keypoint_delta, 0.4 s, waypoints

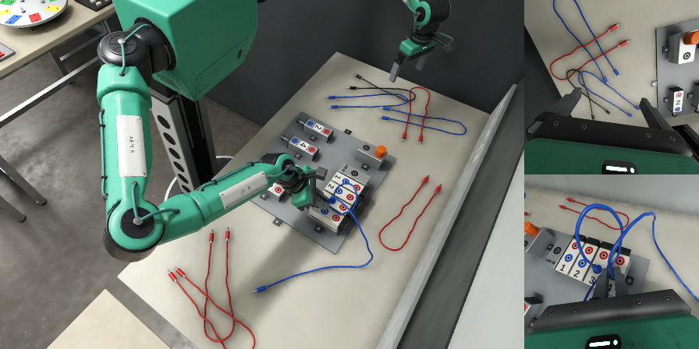R 172 849 490, 67 74 -7, -11 1 -99, 11. L 473 746 929, -1 100 0, -86 -1 -51, 110. Base. Camera 956, 0 82 57, 100 1 0

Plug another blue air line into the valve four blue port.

R499502499499501490502500512 L500500500500500500500500500 B500500500
